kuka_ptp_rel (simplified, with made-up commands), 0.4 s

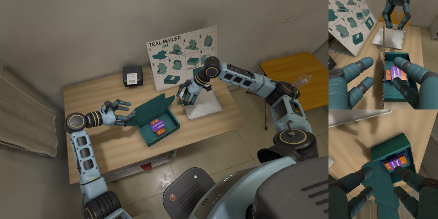R joints 44 58 -42 107 88 -77 -111, 488 -195 982, 15 49 -86, -86 50 13, 30, tips 19 -23 131, 19 24 131, -19 24 131, -19 -24 132. L joints 54 21 -32 64 97 -89 20, 566 55 1044, -10 -86 -50, -99 11 1, 30, tips 19 23 131, 19 -23 131, -19 -24 132, -19 23 131. Torso joints 735. Base. Camera 225 118 1701, 34 -26 -90, -62 -79 -1

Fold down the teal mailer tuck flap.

R: PTP_REL {A1 3.78, A2 -9.68, A3 -0.80, A4 -16.43, A5 3.33, A6 -3.56, A7 -24.16}
R: GRIP(27.2)
R: SET_thumb({thumb_x 0.0, thumb_y -0.4, thumb_z 0.4})
R: SET_index({index_x 0.0, index_y 1.3, index_z 0.8})
R: SET_middle({middle_x 0.0, middle_y 1.3, middle_z 0.7})
R: SET_ring({ring_x 0.0, ring_y -1.4, ring_z 0.8})
L: PTP_REL {A1 -1.21, A2 -2.18, A3 -1.20, A4 0.44, A5 -1.58, A6 2.58, A7 0.35}
L: GRIP(30.0)
